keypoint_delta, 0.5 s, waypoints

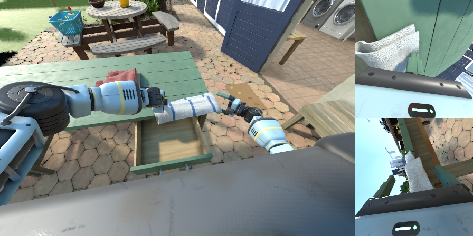R 248 544 508, -77 14 63, 11 99 -8, 105. L -88 517 463, 5 82 57, 7 -58 81, 0. Base. Head -10 55. Camera 1339, 0 82 57, 100 0 0

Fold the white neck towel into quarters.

R500500500500500500501500500 L494502509499500500499500500 B501500500 E501500
